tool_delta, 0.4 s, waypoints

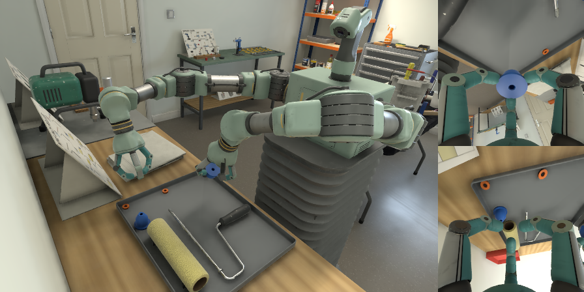R -221 523 686, 28 93 -24, 96 -28 1, 29, tips 0 -23 132, 19 11 132, -20 11 132. L 7 520 731, -26 90 36, -86 -4 -52, 44, tips 0 32 134, 25 -14 132, -25 -14 132. Base. Camera 654, 3 50 87, 100 -6 0

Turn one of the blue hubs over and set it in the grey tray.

R514470557532528490501t500500500i500500500m500500500 L501497545504550505485t500496498i493503497m507503497 B500500500
